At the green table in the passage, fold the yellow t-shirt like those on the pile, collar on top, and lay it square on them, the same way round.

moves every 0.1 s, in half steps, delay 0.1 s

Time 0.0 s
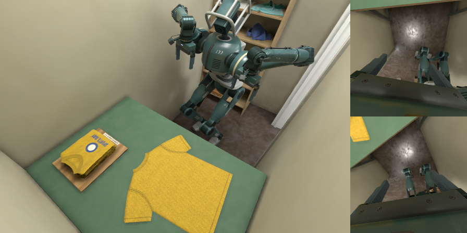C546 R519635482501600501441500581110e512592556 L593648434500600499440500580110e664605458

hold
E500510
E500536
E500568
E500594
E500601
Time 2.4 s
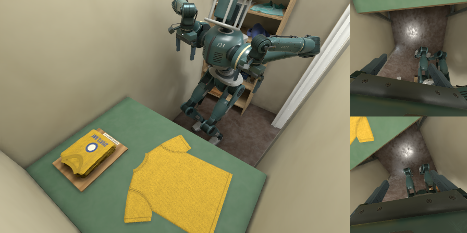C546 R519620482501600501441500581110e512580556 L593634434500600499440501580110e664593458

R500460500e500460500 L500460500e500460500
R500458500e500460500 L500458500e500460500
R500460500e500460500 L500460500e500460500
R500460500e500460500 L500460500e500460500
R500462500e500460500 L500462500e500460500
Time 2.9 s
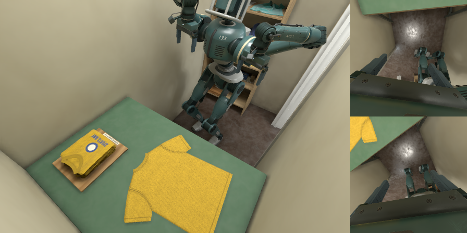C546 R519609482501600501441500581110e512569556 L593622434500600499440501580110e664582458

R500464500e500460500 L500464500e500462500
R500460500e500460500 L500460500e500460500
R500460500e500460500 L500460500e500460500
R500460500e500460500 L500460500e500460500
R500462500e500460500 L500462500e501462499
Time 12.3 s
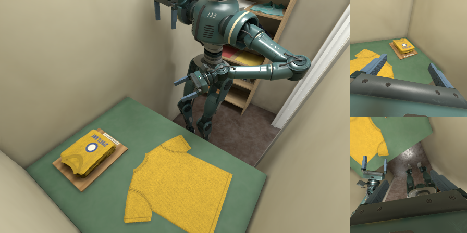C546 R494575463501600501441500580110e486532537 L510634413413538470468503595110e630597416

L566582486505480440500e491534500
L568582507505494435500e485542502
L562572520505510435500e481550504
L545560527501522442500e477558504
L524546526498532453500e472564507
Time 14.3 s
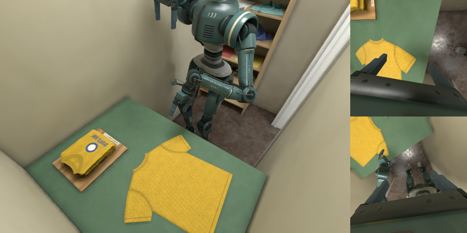C546 R494575463501600501441500580110e486532537 L511674421469592475565539565110e598649434

L481510515496520493500e474518524
L483508514496518493500e477516520
L486508515497518495500e479514519
L489506513498516497500e483512519
L492506509498512497500e486508515
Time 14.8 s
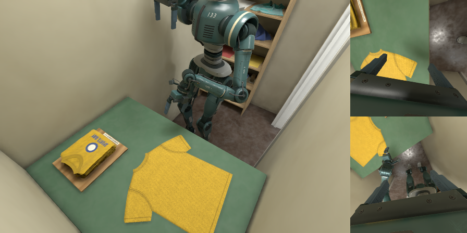C546 R494575463501600501441500580110e486532537 L506677425471593478579536549110e591654440

L493504508498510497500e488506511
L492504507498508497500e489506509
L494502506e492504507
L498500504500502500500e497502502
Le498500501
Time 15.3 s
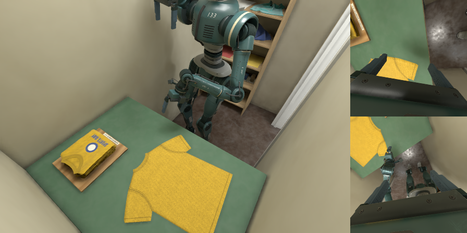C546 R494575463501600501441500580110e486532537 L504678427473594479584534542110e588656443

hold
hold
hold
L484506504502504496460
L469512511504508491460
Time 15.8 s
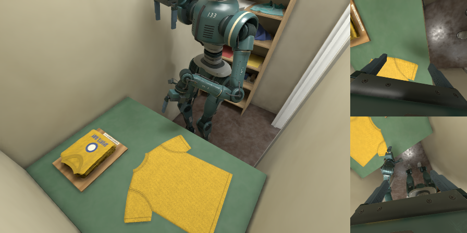C546 R494575463501600501441500580110e486532537 L503678428473594480585534541109e588656444

L456518516506510487460
L451520519508510486460
L446520522508512486460
L441522522509514483465
L437522522509514483500
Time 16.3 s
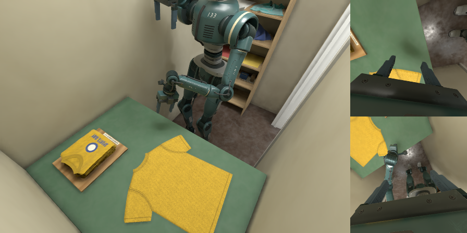C546 R494575463500600501441500580110e486532537 L490684432483598489592520534063e573653444

L437522522510512485500
L443522521508512486500
L448520518506512487500
L456516516507510489500
L466512513506506490500
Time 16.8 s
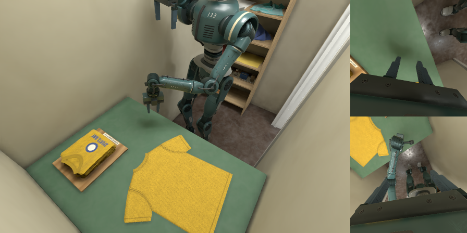C546 R494575463501600501441500580110e486532537 L475690438497600498597503524042e552645447

L481506506502504495500
L495502503500502500500
L500500500
hold
hold
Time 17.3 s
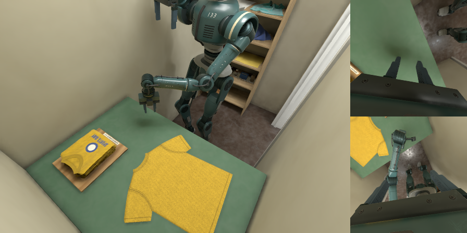C546 R494575463501600501441500580110e486532537 L471691439500600500598500521042e545641449

B502501505
B505502515
B510504526
B514505536
B517507545
B520508554
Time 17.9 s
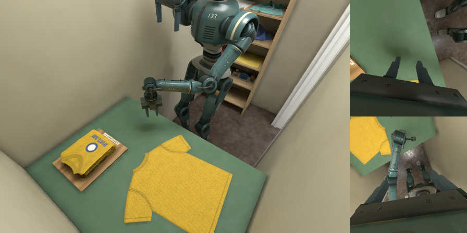C546 R497575455501600501435500576110e484532528 L476691429500600500596500528042e549641444

B523509562
B526510568
B528512572
B529512576
B529513578
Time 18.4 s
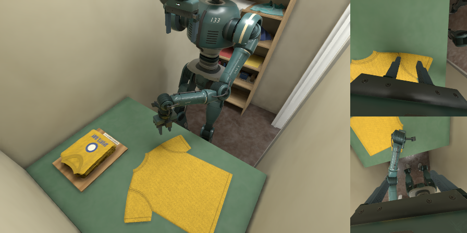C546 R512575428500600501419500558110e482532495 L498691398500600500587500550042e565641430

B529513579
B529513578
B528512576
B527511572
B525510567
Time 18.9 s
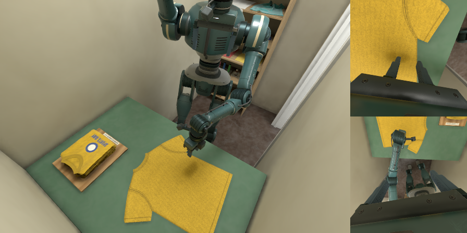C546 R539575400500600501405500532110e490532457 L534691368500600500568500573042e589641419

B523509560
B520508552
B516507544
B513505535
B509503525
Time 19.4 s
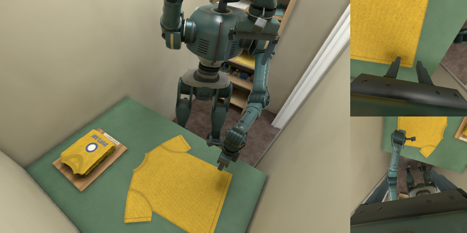C546 R563575386500600501401500511110e503532430 L566691354500600500550500586042e608641415

B505502514
hold
hold
hold
hold
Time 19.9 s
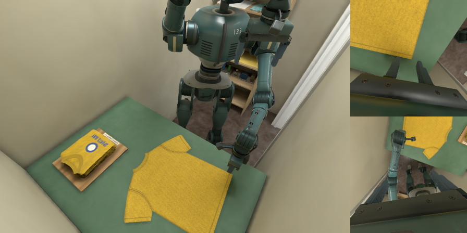C546 R569575384500600501400500506110e507532425 L573691352500600500546500589042e613641415

hold
hold
hold
E495503
E474514
E442530
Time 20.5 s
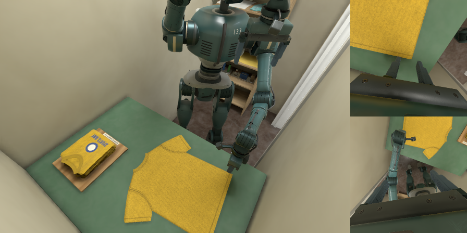C546 R569575384500600501400500506110e507532425 L573691352500600500546500589042e613641415

E411547
E392557
E393556
E413546
E447528
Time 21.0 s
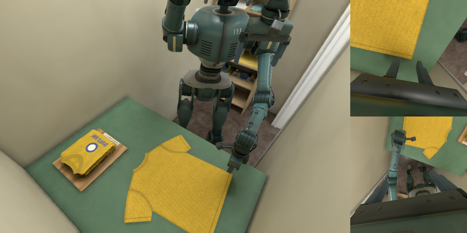C546 R569575384500600501400500506110e507532425 L573691352500600500546500589042e613641415

hold
hold
hold
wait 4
R502502499
R508508500503500495500
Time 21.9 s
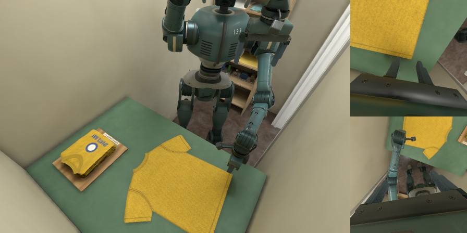C546 R569575384500600501400500506110e507532425 L573691352500600500546500589042e613641415

R514516498504500491500
R520524499505500486500
R527530501507502481500
R535536501510504477500
R542540503513504472500
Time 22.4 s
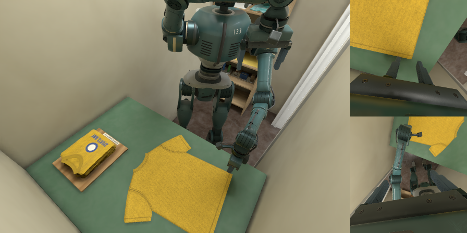C546 R573580384510599505401509506110e505535422 L573691352500600500546500589042e613641415

R547540506516506469500
R552538509519508464500
R557536514522512459500
R560532515526516458500
R560526517529520455500e467568463
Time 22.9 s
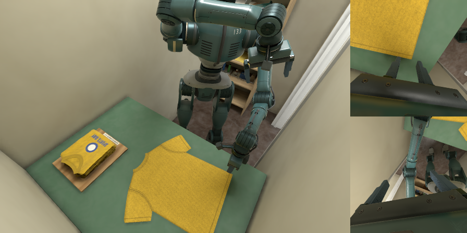C546 R587591386541589519409538517110e499546414 L573691352500600500546500589042e613641415

R560518515533524452500e463576464
R555508510536528451500e463580469
R547500506541530452500
R539492498547534450500
R527488486551540451500
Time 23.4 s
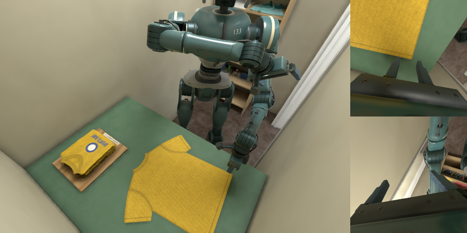C546 R603595390579554528440560553110e490566405 L573691352500600500546500589042e613641415

R514486475553544452500
R499488465558546455500
R483494453561548457500
R468506442563550458500
R450520437566552461500
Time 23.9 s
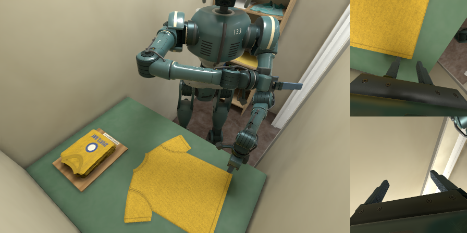C546 R605592382600505504495534594110e478591404 L573691352500600500546500589042e613641415

R435534437565552466500
R423552438566554470500e463594545
R412570443569556471500e462586552
R403584454567554474500e464580557
R395598464570554475500
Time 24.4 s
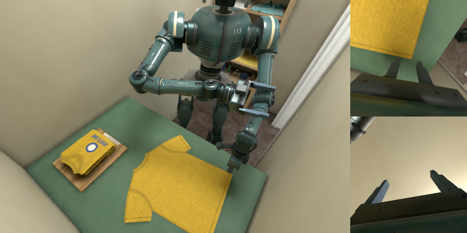C546 R586603366586489450544466583110e467618415 L573691352500600500546500589042e613641415

R392608475572554476500
R389618488574554476500
R388626499580556472500
R393632510586560466500
R399634525587564462500
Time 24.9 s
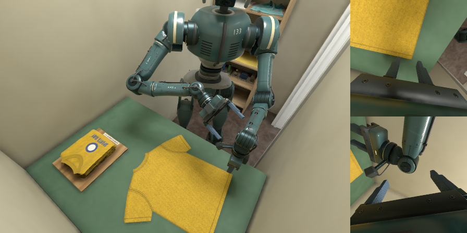C546 R557634361551523417556418512110e459635432 L573691352500600500546500589042e613641415

R407628540583564463500e492530546
R416618556578564467500e491522542
R423606568571562472500e492518539
R432592576563558479500e493518537
R440576578557554487500e494516533
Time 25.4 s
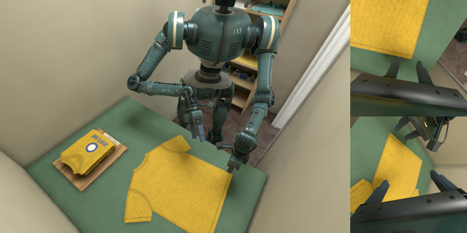C546 R532667374519572434509431428110e456642445 L573691352500600500546500589042e613641415

R449562578551548490500e497512528
R458550575544544494500e497510526
R464540568537538498500
R468528558531532500500
R474520549525524500500
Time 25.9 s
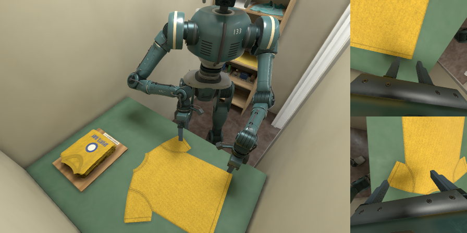C546 R518683395504594467467470410110e455646454 L573691352500600500546500589042e613641415

R481516538519518501500
R488510526513512501500
R495504514508506500500
R499500504
R500500500
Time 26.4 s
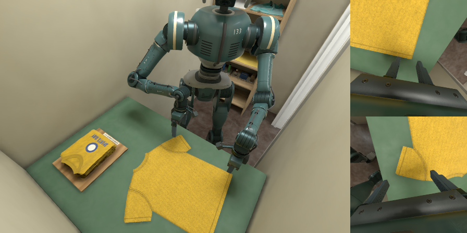C546 R513687404499598483453484413110e454646457 L573691352500600500546500589042e613641415

hold
hold
R500512500502500501460 L501510498
R501526502504502501460 L501520496
R501534504508502500460 L500526494
R501540504510500499460 L502530491500502500500
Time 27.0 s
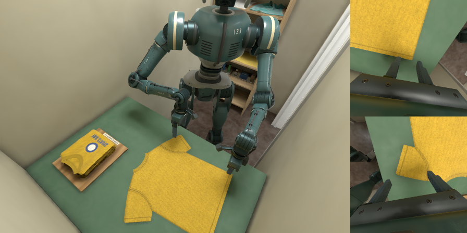C546 R514690405499599485453487413091e455647457 L573694351500600500546500589042e612641415

R502544506510500499460 L501536489
R502546506510500499464 L501538489
R501546504510500499500 L502536491
R499542504510500499500 L502534491
R501536504508500500500 L502528491498502501500
